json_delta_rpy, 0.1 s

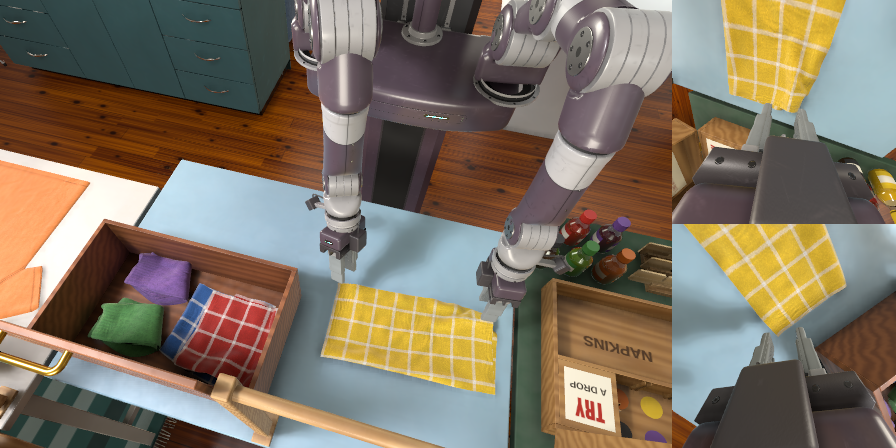R 425 -40 876, 34 14 -93, 90 -35 27, 34. L 433 257 897, 18 3 -98, -98 -10 -19, 34. Base. Camera 810 39 1657, -53 -14 -84, -27 96 1

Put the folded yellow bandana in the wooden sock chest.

{"right": {"position": {"x": -0.2, "y": 0.9, "z": 1.6}, "rotation": {"roll": 0.5, "pitch": 1.2, "yaw": -3.0}}, "left": {"position": {"x": 6.6, "y": -5.0, "z": 3.4}, "rotation": {"roll": 0.4, "pitch": 0.3, "yaw": -2.9}}}
